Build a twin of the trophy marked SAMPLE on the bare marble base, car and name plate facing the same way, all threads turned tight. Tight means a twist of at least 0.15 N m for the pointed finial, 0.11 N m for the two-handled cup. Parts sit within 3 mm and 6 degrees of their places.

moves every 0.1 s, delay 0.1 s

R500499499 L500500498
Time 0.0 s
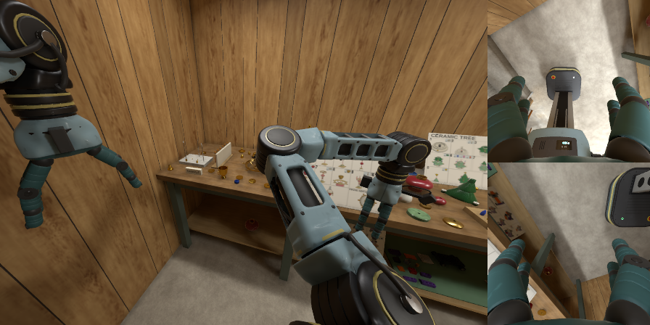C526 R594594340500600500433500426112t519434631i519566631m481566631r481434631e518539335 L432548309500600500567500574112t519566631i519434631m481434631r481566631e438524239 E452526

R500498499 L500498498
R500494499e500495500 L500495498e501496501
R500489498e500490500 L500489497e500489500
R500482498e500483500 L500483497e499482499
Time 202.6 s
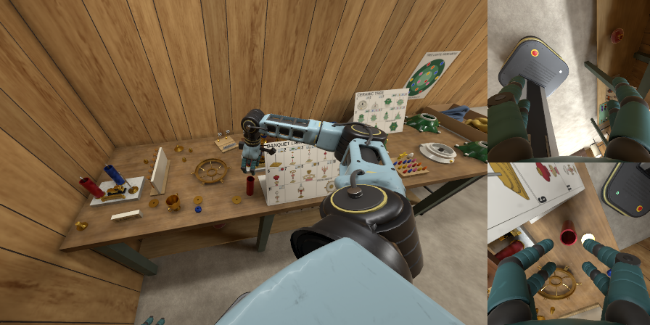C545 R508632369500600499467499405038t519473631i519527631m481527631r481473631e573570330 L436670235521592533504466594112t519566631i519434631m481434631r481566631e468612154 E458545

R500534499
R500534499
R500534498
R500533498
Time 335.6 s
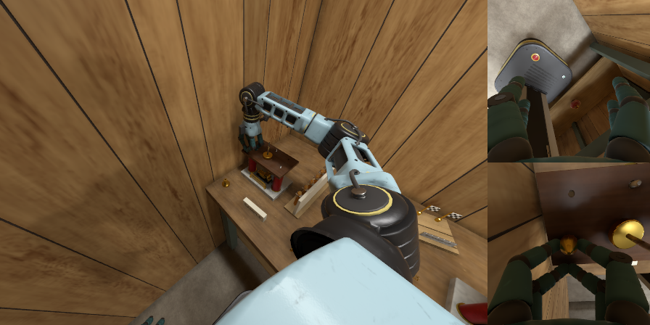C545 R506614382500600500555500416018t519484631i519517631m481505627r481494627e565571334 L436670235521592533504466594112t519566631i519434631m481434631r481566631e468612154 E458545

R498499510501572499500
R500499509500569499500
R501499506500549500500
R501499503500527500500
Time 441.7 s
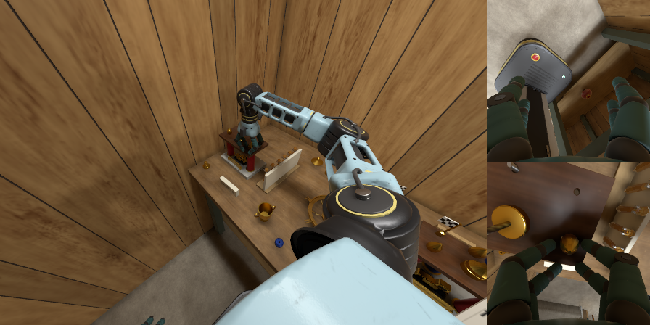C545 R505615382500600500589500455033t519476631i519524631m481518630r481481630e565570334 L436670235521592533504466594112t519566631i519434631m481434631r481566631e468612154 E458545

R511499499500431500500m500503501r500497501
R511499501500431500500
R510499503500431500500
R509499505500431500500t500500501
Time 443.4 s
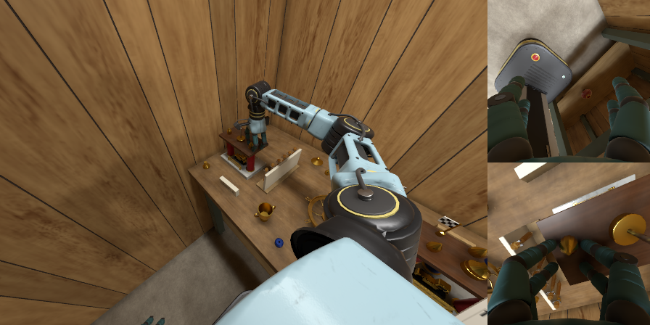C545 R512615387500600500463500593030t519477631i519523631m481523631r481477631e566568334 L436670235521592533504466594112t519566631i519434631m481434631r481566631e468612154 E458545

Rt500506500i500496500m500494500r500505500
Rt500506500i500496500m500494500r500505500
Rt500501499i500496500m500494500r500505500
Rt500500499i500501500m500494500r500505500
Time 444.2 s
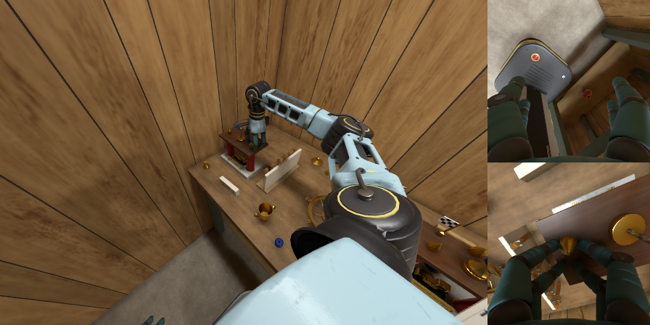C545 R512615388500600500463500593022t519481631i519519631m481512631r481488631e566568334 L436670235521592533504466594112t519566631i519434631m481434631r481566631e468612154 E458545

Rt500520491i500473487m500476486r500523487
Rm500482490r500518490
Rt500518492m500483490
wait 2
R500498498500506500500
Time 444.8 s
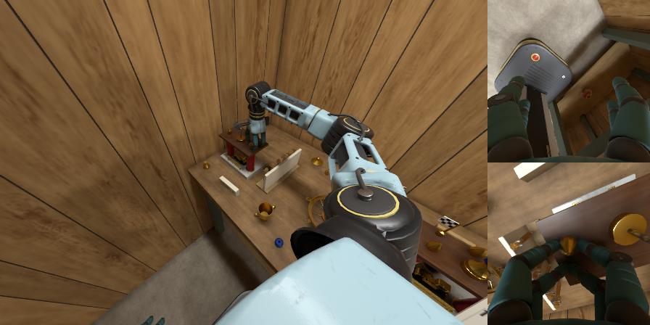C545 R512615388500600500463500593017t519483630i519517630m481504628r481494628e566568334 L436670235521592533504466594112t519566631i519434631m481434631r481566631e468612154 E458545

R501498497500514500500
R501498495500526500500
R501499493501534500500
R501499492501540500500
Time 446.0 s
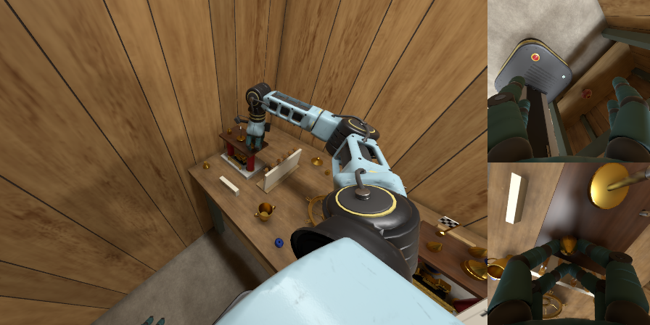C545 R512615384500600500533500595017t518484630i519517630m481504628r481494628e569568333 L436670235521592533504466594112t519566631i519434631m481434631r481566631e468612154 E458545

hold
hold
R500499497500508500500
R499499496500515500500
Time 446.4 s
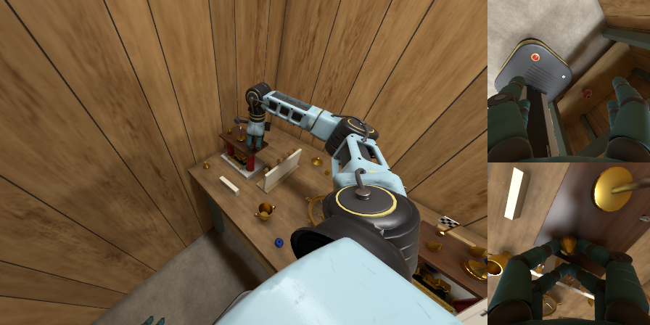C545 R512615384500600500529500596017t519484630i519517630m481504628r481494628e568568333 L436670235521592533504466594112t519566631i519434631m481434631r481566631e468612154 E458545

R499499496500521500500
R499499496500521500500
R499499496500515500500
hold
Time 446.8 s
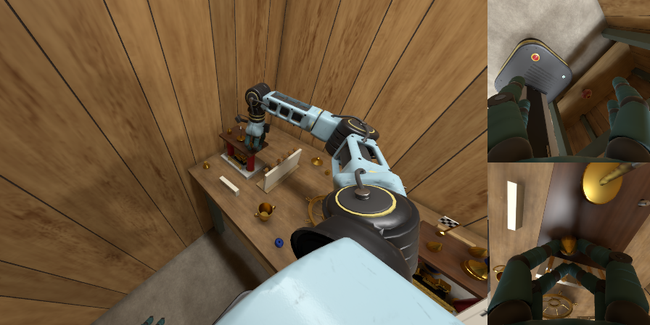C545 R512615384500600500549500587017t518484630i519517630m481504628r481494628e569568333 L436670235521592533504466594112t519566631i519434631m481434631r481566631e468612154 E458545

hold
hold
R500499499500501500500
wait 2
Rt500509497i500486495m500491496r500509496
Rt500501500i500501500m500501500r500501500
Rt500498500i500502500m500502500r500498500
Rt500496500i500504500m500504500r500496500
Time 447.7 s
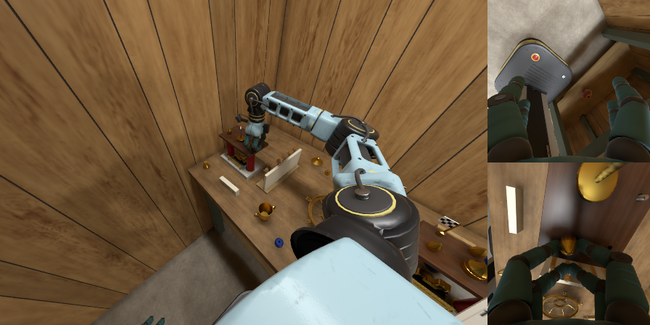C545 R512615383500600500552500585018t517483630i519518631m481505628r481493628e569568333 L436670235521592533504466594112t519566631i519434631m481434631r481566631e468612154 E458545

Rt501490500i500510500m500515501r500485501
Rt501488500i500512500m500517502r500484502
R500499498t501489500i500512500m500515502r500486502
Rt500496500i500509500m500509501r500492501
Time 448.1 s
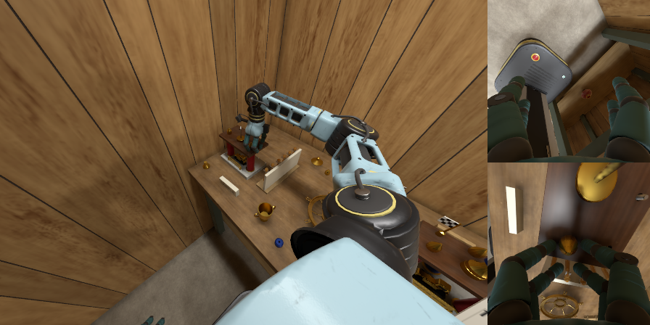C545 R512615383500600500553500585036t518474631i519526631m481517629r481482630e568568333 L436670235521592533504466594112t519566631i519434631m481434631r481566631e468612154 E458545

R500495498t500502500i500503500m500505501r500495501
R500489499t500504501i500496501
R500478499
R500465499i500495500m500501500
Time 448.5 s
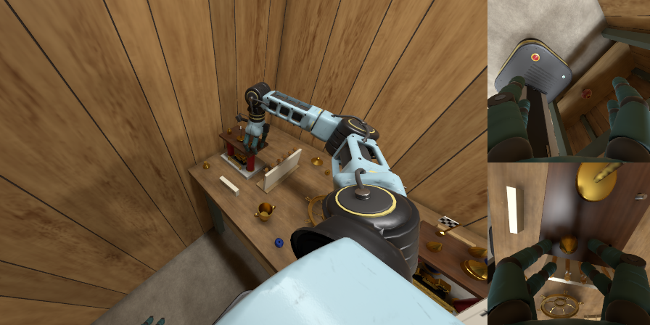C545 R512614383500600500553500585044t518471631i519532631m481526631r481474631e568568333 L436670235521592533504466594112t519566631i519434631m481434631r481566631e468612154 E458545

R500461498
R500465498m500501500
R500476498
hold
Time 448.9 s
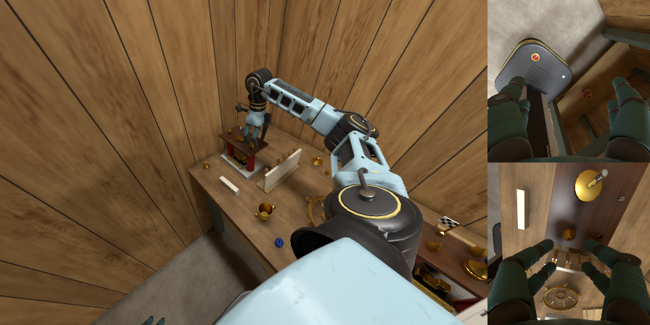C545 R512603383500600500553500585038t518473632i519527631m481527631r481473631e567565334 L436670235521592533504466594112t519566631i519434631m481434631r481566631e468612154 E458545

R500495499
hold
hold
hold
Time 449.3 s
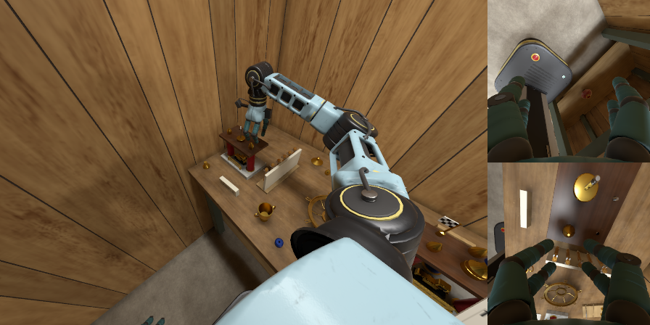C545 R512600383500600500553500585038t518473632i519527631m481527631r481473631e567565334 L436670235521592533504466594112t519566631i519434631m481434631r481566631e468612154 E458545

B500500499
B504502492
B511505480
B519509464
B527513450
B533515439
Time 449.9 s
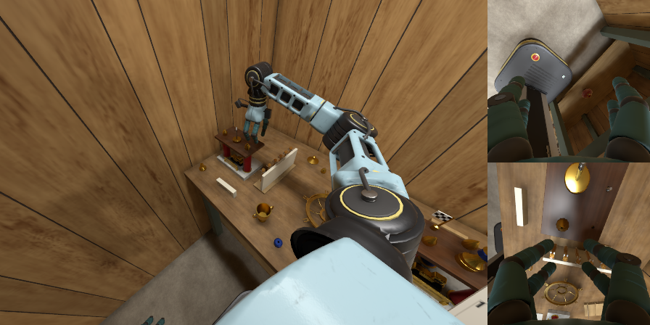C545 R511599383500600500553500585038t518473632i519527631m481527631r481473631e566565335 L436670235520592533504465594112t519566631i519434631m481434631r481566631e467612155 E458545

B537517431
B540517426
B541518423
B540517425
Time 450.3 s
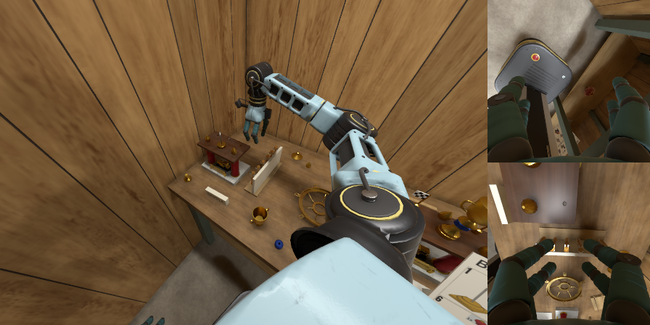C545 R512600383500600500553500585038t518473632i519527631m481527631r481473631e567565335 L436670235521592533504465594112t519566631i519434631m481434631r481566631e468612155 E458545

B537517430
B533515439
B527512450
B520509463
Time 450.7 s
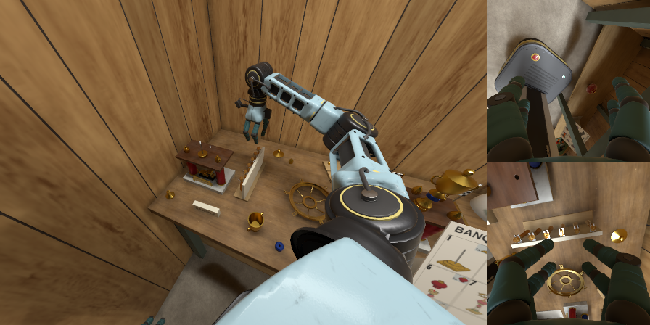C545 R512600383501600500553500585038t518473632i519527631m481527631r481473631e567565334 L437670235521592533504466594112t519566631i519434631m481434631r481566631e469612154 E458545

B512506478
hold
hold
hold
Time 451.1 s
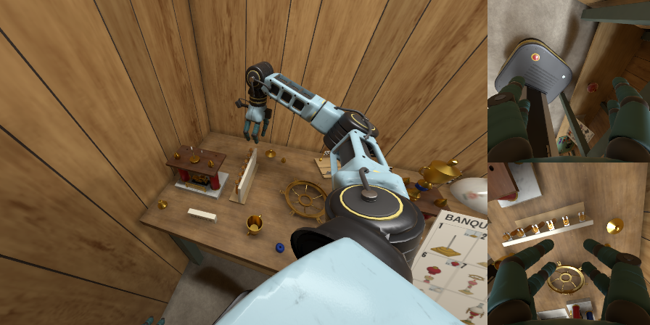C545 R512600383500600500553500585038t518473632i519527631m481527631r481473631e568565334 L437670235521592533504466594112t519566631i519434631m481434631r481566631e469612154 E458545

hold
hold
hold
hold
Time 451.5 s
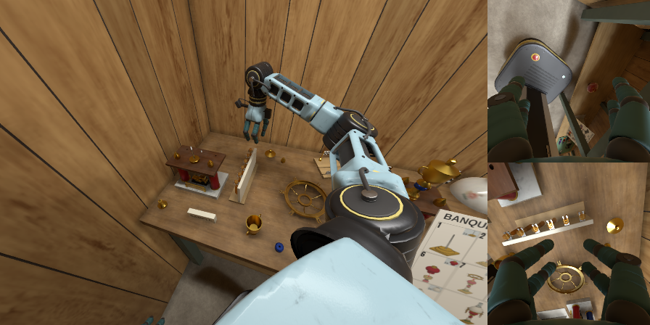C545 R512600383500600500553500585038t518473632i519527631m481527631r481473631e566565334 L436670235521592533504466594112t519566631i519434631m481434631r481566631e468612154 E458545

hold
hold
hold
R504503500500502500500
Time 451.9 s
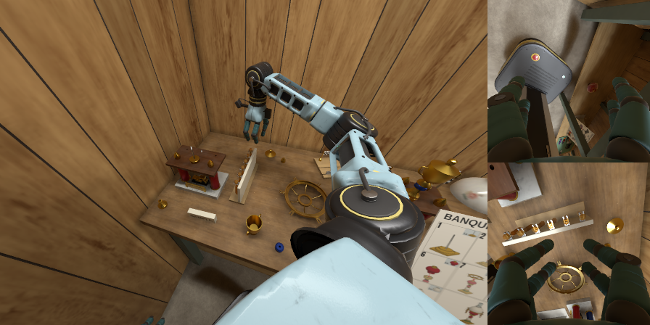C545 R512600383500600500553500585038t518473632i519527631m481527631r481473631e567565334 L436670235520592533504466594112t519566631i519434631m481434631r481566631e468612154 E458545

R510509503500506500500
R521519507500512500500
R531529511500517500500
R539537514501521500500
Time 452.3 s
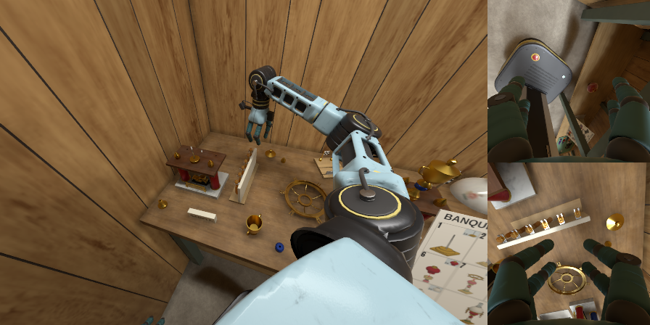C545 R516604385500600500560500580038t518473632i519527631m481527631r481473631e569565334 L436670235521592533504466594112t519566631i519434631m481434631r481566631e468612154 E458545

R545542516501524500500
R547544517501526500500
R548544517501526500500
R548544517501526500500
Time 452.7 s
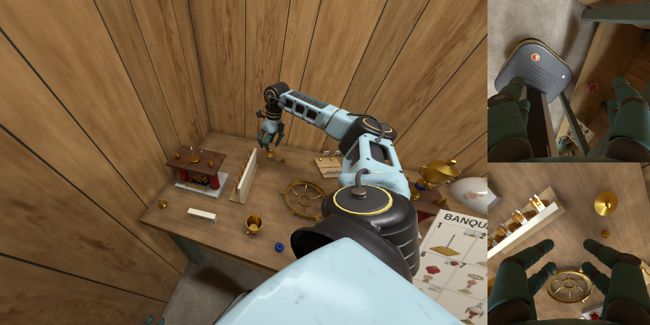C545 R530618391500600499579500561038t518473632i519527631m481527631r481473631e575565330 L436670235521592533504466594112t519566631i519434631m481434631r481566631e468612154 E458545

R547544517501526500500
R545542516501525500500
R541539515501523500500
R532530511501518500500
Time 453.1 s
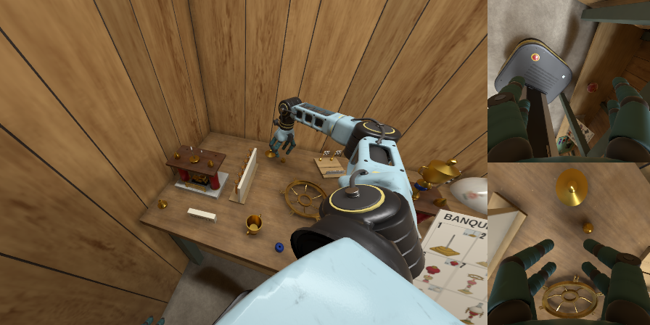C545 R546633397500600499594500535038t518473632i519527631m481527631r481473631e578567328 L436670235521592533504466594112t519566631i519434631m481434631r481566631e468612154 E458545

R522521507501512500500
R512511503501506499500
hold
hold
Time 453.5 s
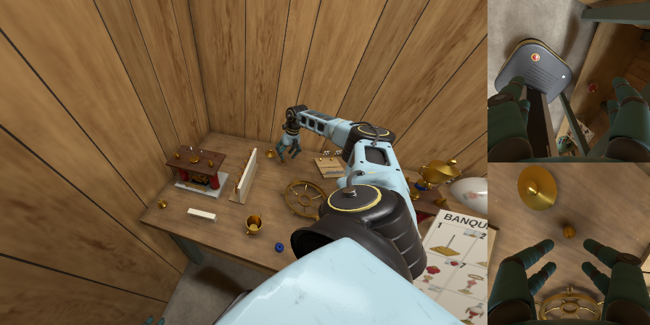C545 R553640399500600500598500521038t518473632i519527631m481527631r481473631e577569328 L436670235521592533504466594112t519566631i519434631m481434631r481566631e468612154 E458545

hold
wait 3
R499498500
hold
hold
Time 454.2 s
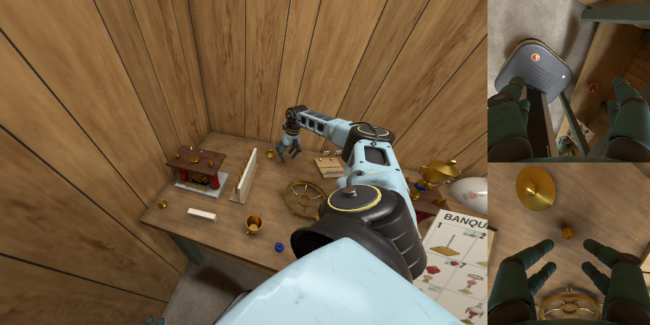C545 R553641400500600500598500521038t518473632i519527631m481527631r481473631e577569328 L436670235521592533504466594112t519566631i519434631m481434631r481566631e468612154 E458545

hold
hold
R500505498500501501500
R500513497
R500523497
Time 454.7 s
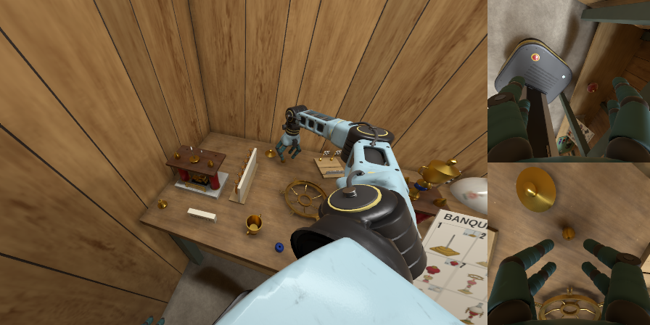C545 R553641400500600500598500521038t518473632i519527631m481527631r481473631e576569329 L436670235521592533504466594112t519566631i519434631m481434631r481566631e468612154 E458545

R500529497
R500529498
R500523498
R500514498
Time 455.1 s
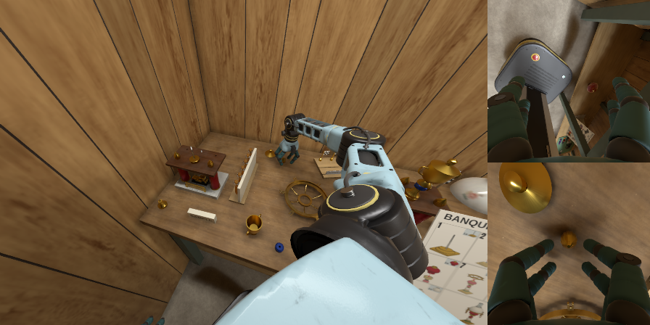C545 R553651399499600500598501520038t518473632i519527631m481527631r481473631e574573329 L436670235521592533504466594112t519566631i519434631m481434631r481566631e468612154 E458545

hold
R500501499
hold
hold
hold
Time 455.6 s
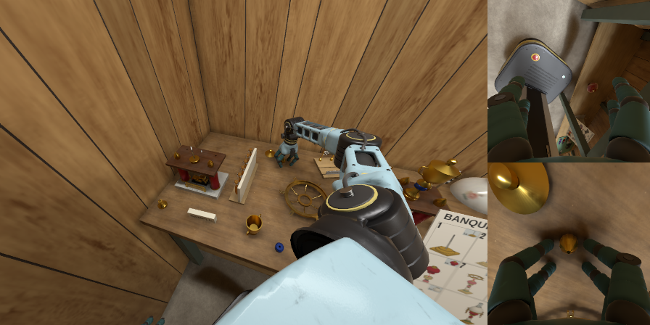C545 R553653399500600500598501520038t518473632i519527631m481527631r481473631e573574329 L436670235521592533504466594112t519566631i519434631m481434631r481566631e468612154 E458545

Rt500513499i500489500m500489500r500512500
hold
Rt500506500i500489500m500489500r500511500
Ri500501500m500495500
